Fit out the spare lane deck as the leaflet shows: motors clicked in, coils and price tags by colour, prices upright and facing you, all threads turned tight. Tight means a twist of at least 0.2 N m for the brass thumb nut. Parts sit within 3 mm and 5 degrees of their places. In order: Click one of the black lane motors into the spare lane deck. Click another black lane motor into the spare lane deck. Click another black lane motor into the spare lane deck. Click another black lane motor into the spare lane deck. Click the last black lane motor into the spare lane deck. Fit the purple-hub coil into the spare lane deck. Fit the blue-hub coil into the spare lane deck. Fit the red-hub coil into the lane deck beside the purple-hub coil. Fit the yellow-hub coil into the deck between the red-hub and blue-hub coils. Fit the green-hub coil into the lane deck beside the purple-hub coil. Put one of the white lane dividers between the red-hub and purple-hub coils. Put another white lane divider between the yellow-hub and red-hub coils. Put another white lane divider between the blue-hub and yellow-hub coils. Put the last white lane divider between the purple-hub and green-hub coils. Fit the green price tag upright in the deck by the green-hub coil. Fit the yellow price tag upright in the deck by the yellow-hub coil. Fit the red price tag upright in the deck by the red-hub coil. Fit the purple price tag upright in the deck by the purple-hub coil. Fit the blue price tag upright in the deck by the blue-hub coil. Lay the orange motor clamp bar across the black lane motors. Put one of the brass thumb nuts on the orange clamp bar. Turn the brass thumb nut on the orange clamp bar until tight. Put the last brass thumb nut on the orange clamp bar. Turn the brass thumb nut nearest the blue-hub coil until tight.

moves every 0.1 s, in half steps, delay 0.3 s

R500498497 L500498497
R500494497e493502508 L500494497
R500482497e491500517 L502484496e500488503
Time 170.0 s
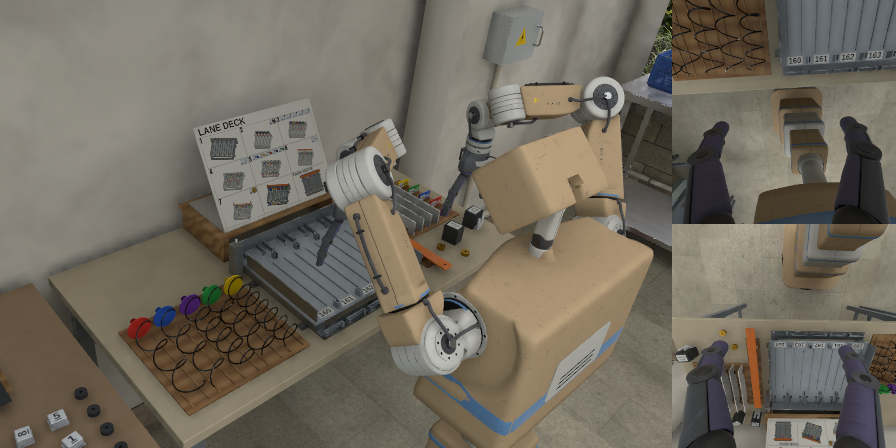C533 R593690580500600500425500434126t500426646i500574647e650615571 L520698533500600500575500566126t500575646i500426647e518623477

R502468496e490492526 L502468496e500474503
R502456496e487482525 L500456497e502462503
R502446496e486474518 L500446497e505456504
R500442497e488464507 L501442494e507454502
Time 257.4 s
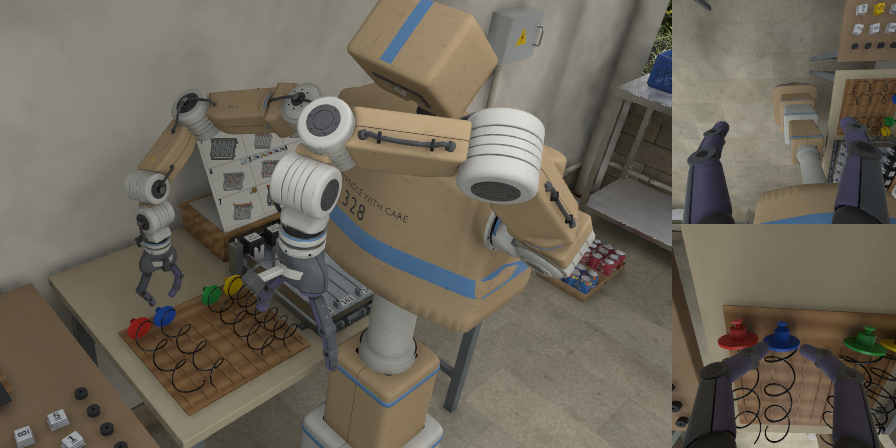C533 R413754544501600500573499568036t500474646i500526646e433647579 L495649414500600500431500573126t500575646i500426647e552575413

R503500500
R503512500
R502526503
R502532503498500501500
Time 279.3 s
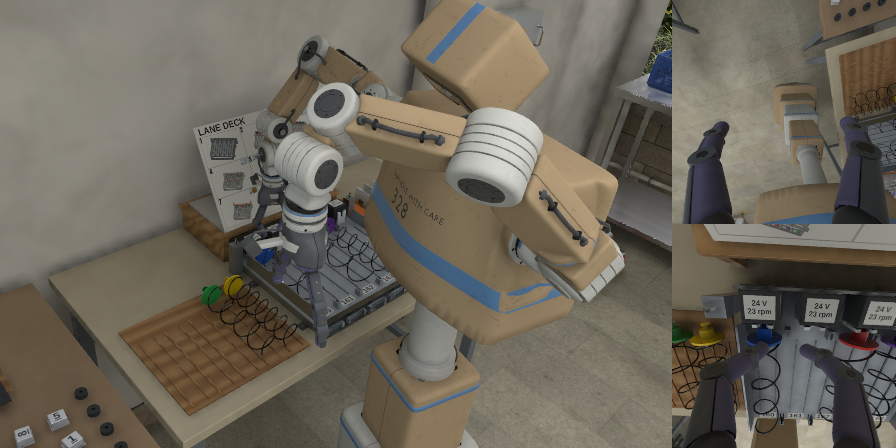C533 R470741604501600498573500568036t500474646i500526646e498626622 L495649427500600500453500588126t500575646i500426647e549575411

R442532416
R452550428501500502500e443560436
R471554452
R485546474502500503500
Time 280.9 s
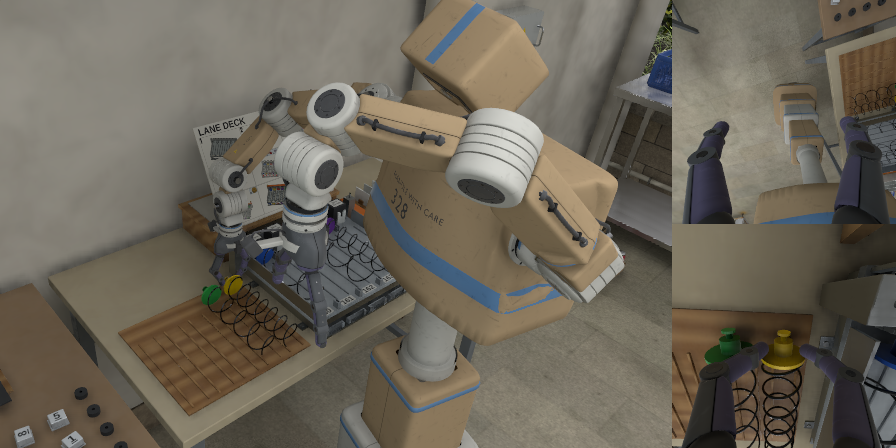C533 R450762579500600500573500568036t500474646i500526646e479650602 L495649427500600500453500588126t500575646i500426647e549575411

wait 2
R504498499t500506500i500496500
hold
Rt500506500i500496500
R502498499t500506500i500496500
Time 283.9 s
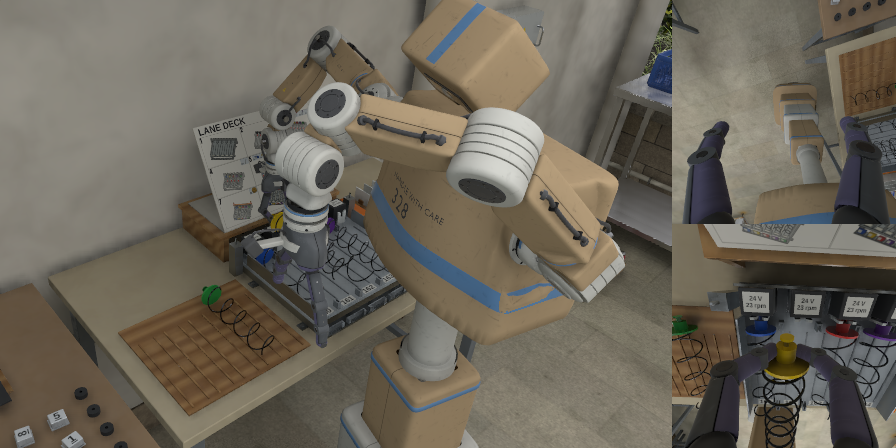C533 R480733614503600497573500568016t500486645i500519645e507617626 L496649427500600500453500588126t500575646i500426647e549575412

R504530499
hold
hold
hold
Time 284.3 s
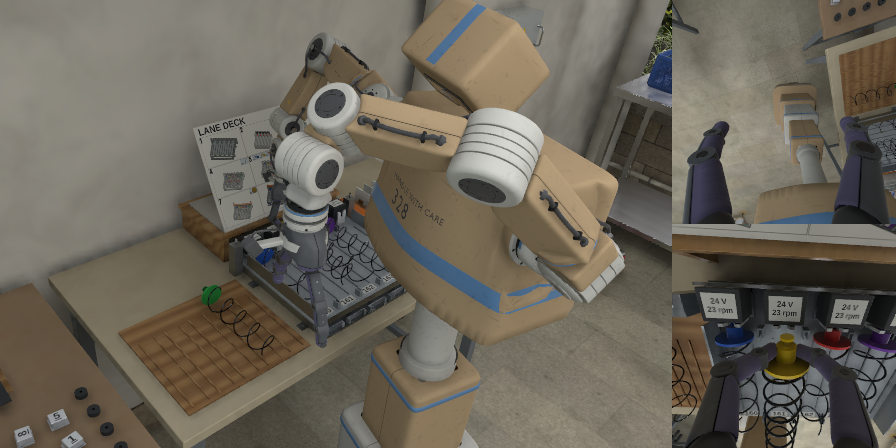C533 R483745617504600497573500568016t500486645i500519645e503623625 L495649427500600500453500588126t500575646i500426647e549575412

R499502496496498498500
R496506495495498496500
R498512497495498496500
R500516497
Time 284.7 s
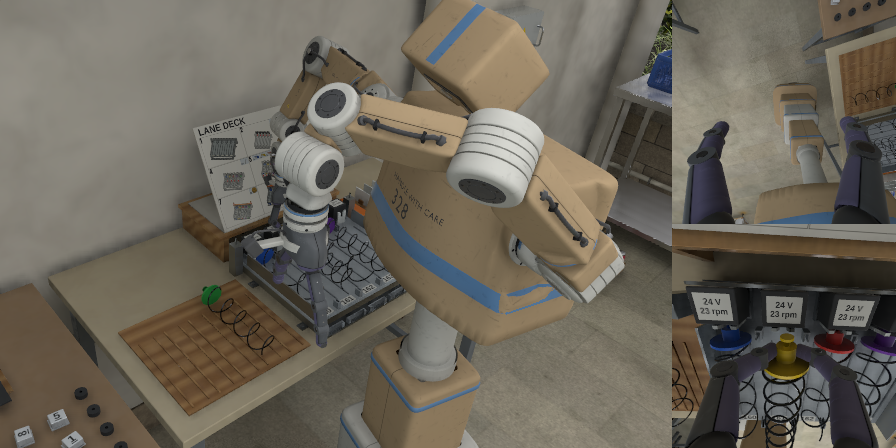C533 R483745617503600497573500568016t500486645i500519645e503623624 L496649427500600500453500588126t500575646i500426647e549575412

R504518499
R504516499
R500508503
R498502504
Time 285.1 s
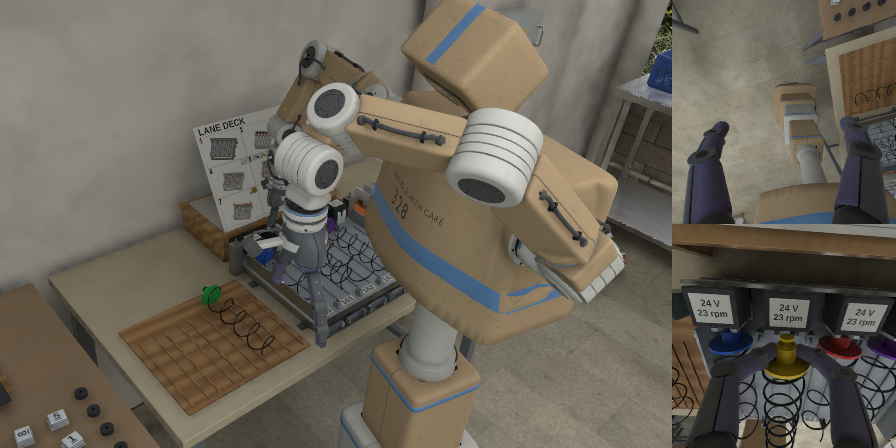C533 R482748616505600494572500569016t500486645i500519645e500626623 L495649427500600500453500588126t500575646i500426647e549575412

R500504503
R503510500
R503514498
R503516498
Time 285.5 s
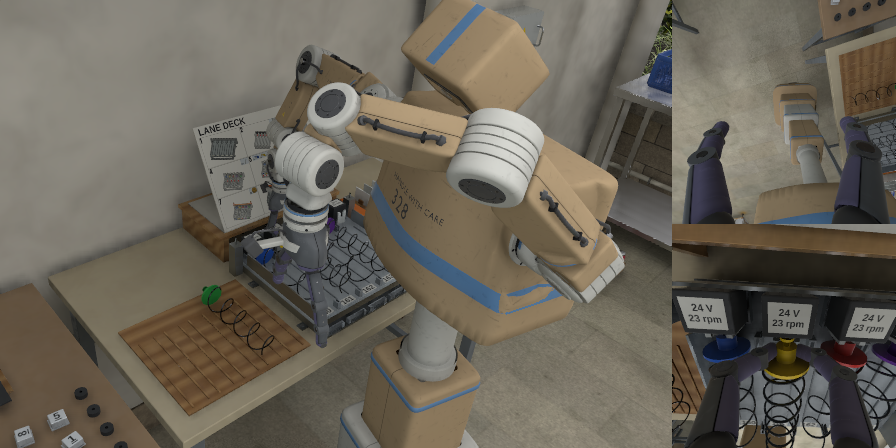C533 R482751617505600494572500569016t500486645i500519645e499628623 L496649427500600500453500588126t500575646i500426647e549575412

R503514498
R504510499
hold
hold
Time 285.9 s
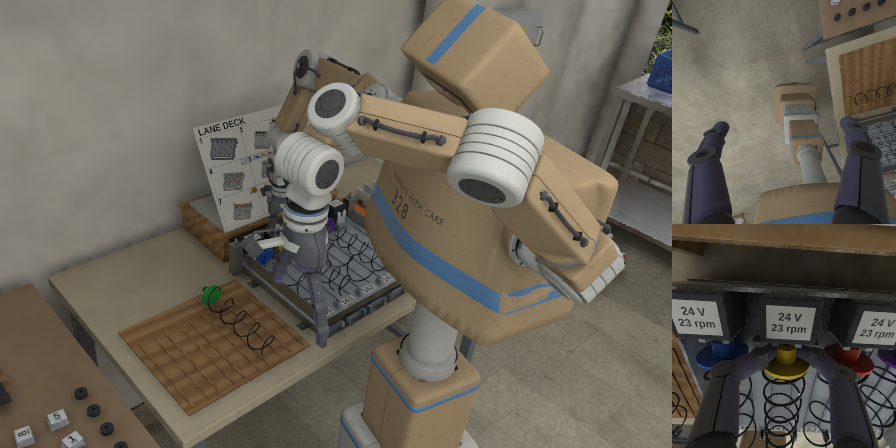C533 R482754617505600494572500569016t500486645i500519645e497631621 L495649427500600500453500588126t500575646i500426647e549575412

R502496499
hold
hold
hold
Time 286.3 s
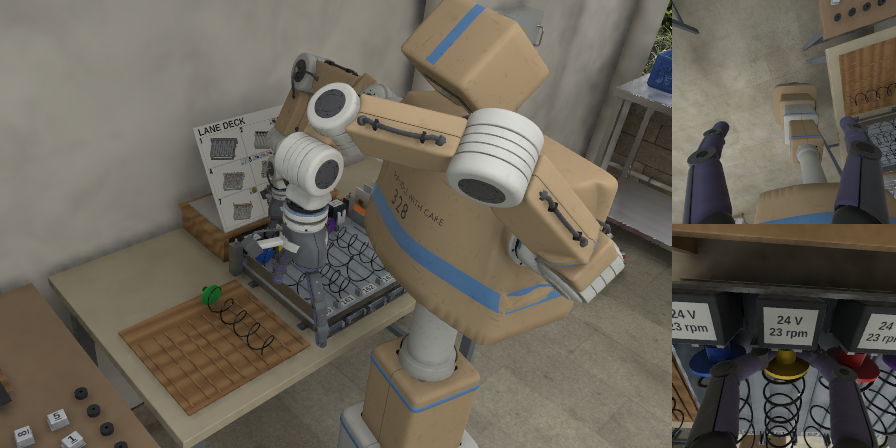C533 R482756617505600494572500569016t500486645i500519645e497632621 L496649427500600500453500588126t500575646i500426647e549575412

Rt500518492i500472487
Rt500499500i500499500
Rt500498500i500502500
R503492500t500496500i500504500
R503474500t500491500i500507500
R502450499t500490500i500507500
R498434494i500504501
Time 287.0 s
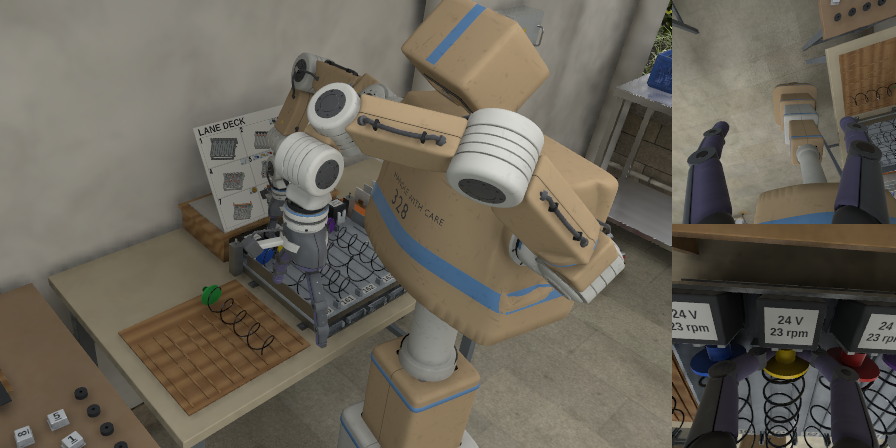C533 R482755617505600494572500569024t500482645i500522646e497631621 L495649427500600500453500588126t500575646i500426647e549575412

R490428487t500497501i500500501
R469448466501502502500
R444472444i500499500
R420490420504500502500
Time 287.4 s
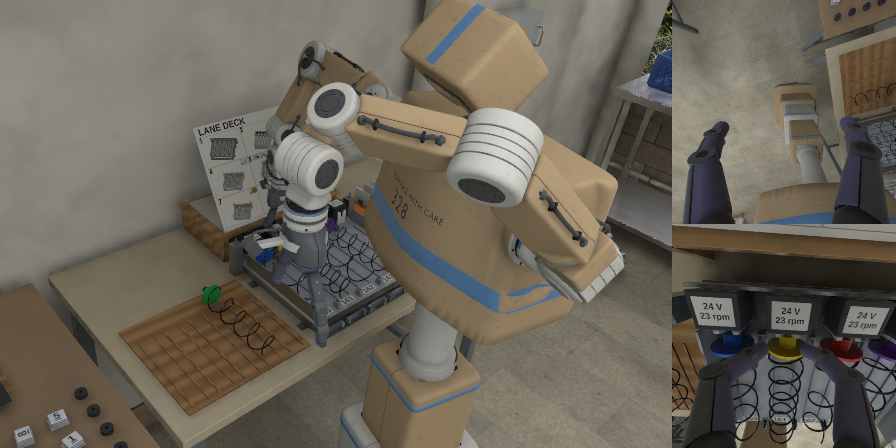C533 R480744616505600494572500569038t500473646i500527647e502623624 L496649427500600500453500588126t500575646i500426647e549575412

R409498406504500502500
R409502398504500502500
R411506394502502503500e424556440
R418516397504502505500
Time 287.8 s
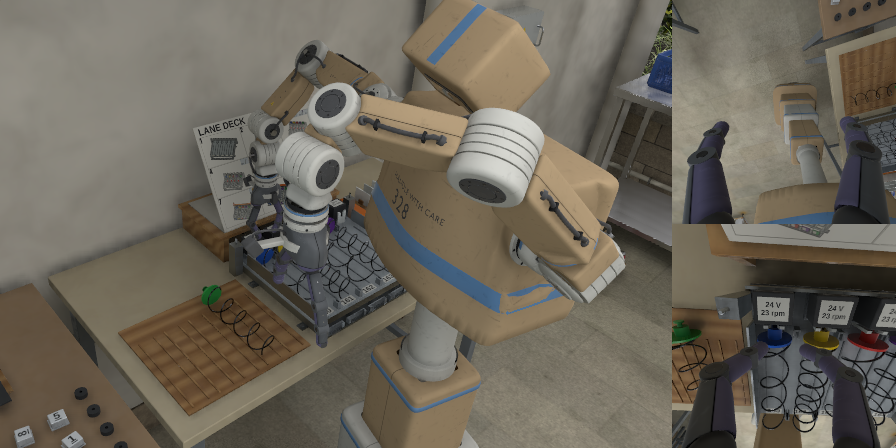C533 R463741599503600496573500569036t500473646i500526647e495628621 L495649427500600500453500588126t500575646i500426647e549575412

R422526396504500505500
R431534401505500504500
R441534414
R461538439502500503500
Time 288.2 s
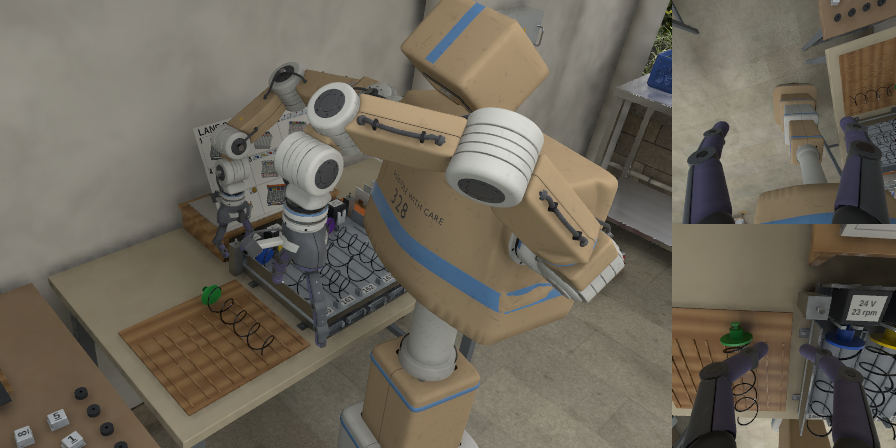C533 R445745578502600498573500568036t500473646i500526647e480640607 L495649427500600500453500588126t500575646i500426647e549575411

R481538469
R496524488
hold
hold
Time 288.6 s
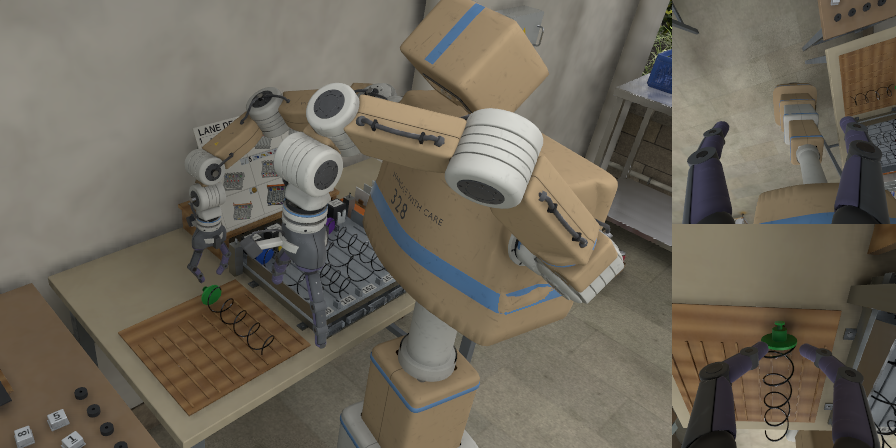C533 R437754567501600500573499568036t500473646i500526647e472648593 L495649427500600500453500588126t500575646i500426647e550575411

hold
R503496500
hold
hold
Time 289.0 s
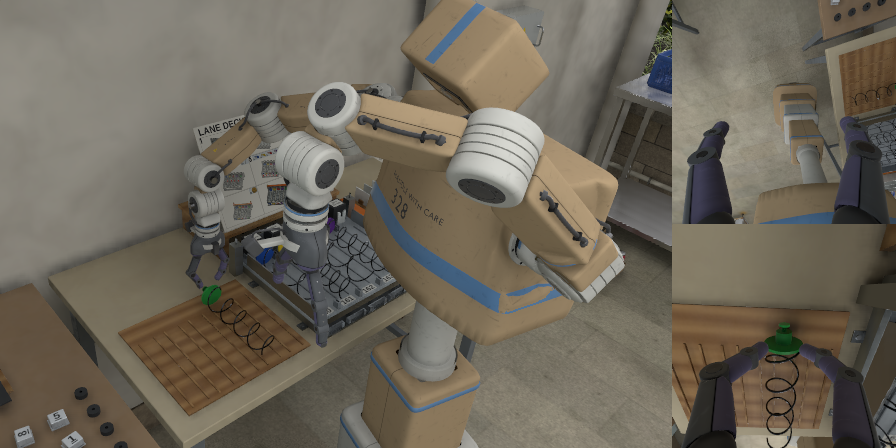C533 R437754567500600500573500568036t500473646i500526647e472649592 L496649427500600500453500588126t500575646i500426647e550575411

hold
hold
hold
R503512500
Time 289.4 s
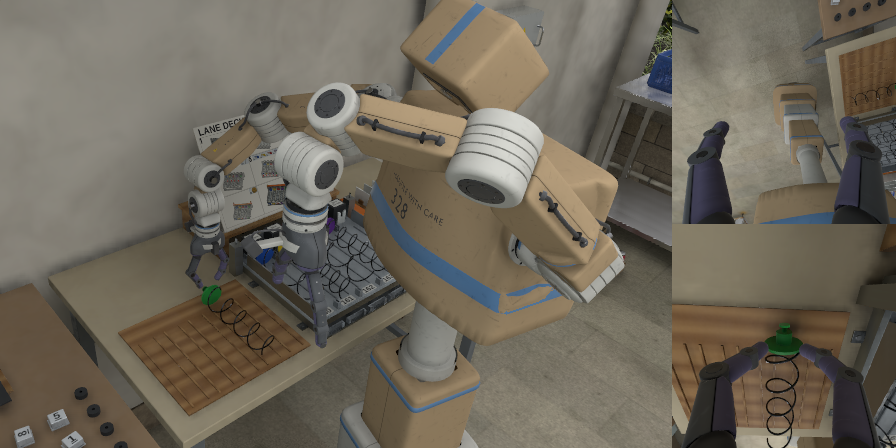C533 R437754567500600500573500568036t500473646i500526647e472649592 L495649427500600500453500588126t500575646i500426647e549575411

R501528502
R503534500
R504530499
R503522500
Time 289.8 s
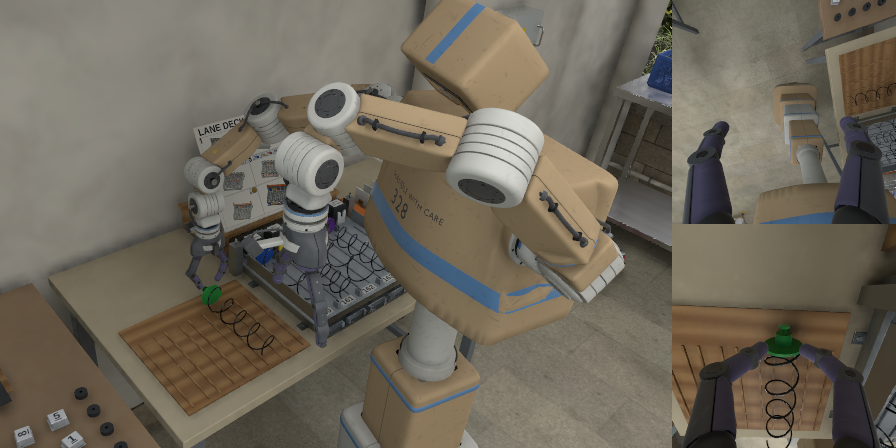C533 R437757568500600500573500568036t500473646i500526647e472651590 L496649427500600500453500588126t500575646i500426647e550575411

R503516500
hold
hold
hold
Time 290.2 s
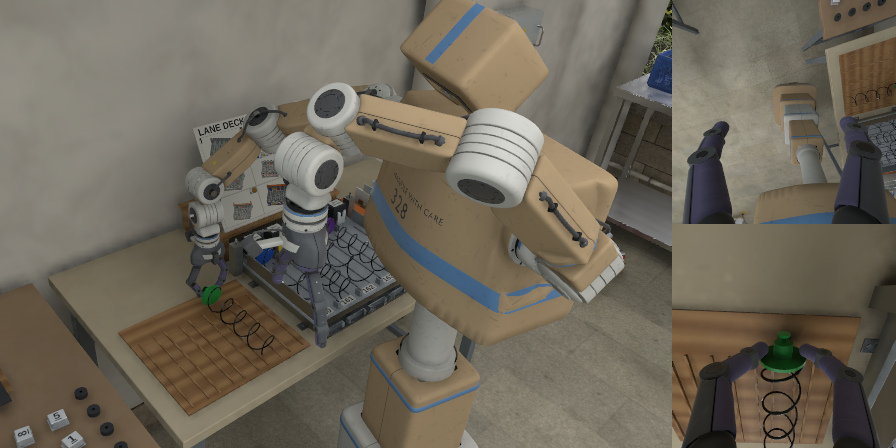C533 R437763568500600500573500568036t500473646i500526647e472654587 L495649427500600500453500588126t500575646i500426647e550575411

hold
hold
hold
hold
